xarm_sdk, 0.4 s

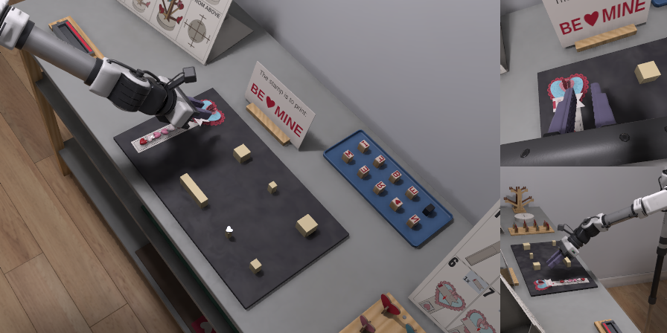R 848 42 86, 73 -10 -68, -12 -99 1, 21. Base. Camera 330 -573 1040, 43 37 -82, 74 -66 9
arm.set_servo_cartesian([847.8, 42.5, 85.5, 179.0, -47.0, -6.3])
arm.set_gripper_position(165)
base.move(0.0, 0.0, 0.0)

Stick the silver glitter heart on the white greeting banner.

arm.set_servo_cartesian([801.4, -43.9, 87.1, 179.1, -46.5, -5.5])
arm.set_gripper_position(273)
base.move(-0.1, 0.0, 0.0)
